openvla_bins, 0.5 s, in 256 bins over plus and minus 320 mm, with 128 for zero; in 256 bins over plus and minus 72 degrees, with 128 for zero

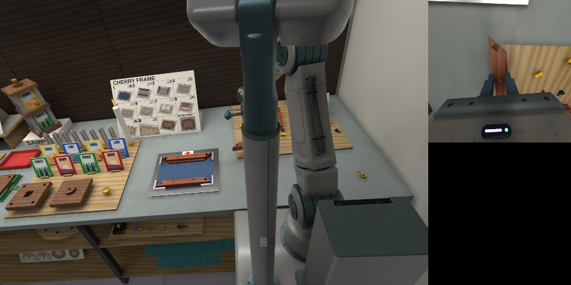R 157 -4 1077, 13 77 63, -12 -62 78, 24. Base. Camera 768, -13 -77 -63

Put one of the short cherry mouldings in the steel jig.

91 139 118 119 72 83 0 128 128 128
